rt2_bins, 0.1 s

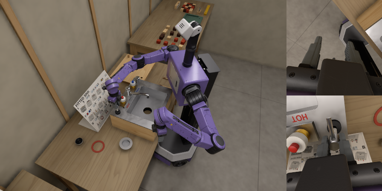R 565 68 256, -3 2 -100, 58 82 0, 23. L 340 399 327, 0 0 -100, 0 -100 0, 51. Base. Camera 540 917 1323, -13 -64 -76, -98 20 0

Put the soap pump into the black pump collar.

0 127 128 126 128 128 128 255 128 128 128 128 128 128 117 128 128 128
